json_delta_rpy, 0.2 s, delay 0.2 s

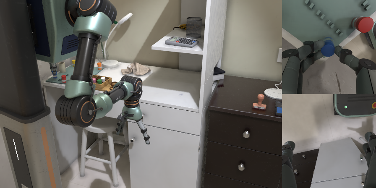R 203 -259 763, 0 0 -100, 0 100 0, 126, tips 0 -75 146, 12 74 147, -12 74 147. L 454 519 820, 0 0 -100, -58 -82 0, 18, tips 0 18 146, 12 -16 146, -12 -18 147. Base. Camera -643 -900 1462, 74 52 -43, 57 -82 -2

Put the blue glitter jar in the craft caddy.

{"left": {"position": {"x": 20.2, "y": -42.9, "z": 8.4}, "grip": 0.02}}
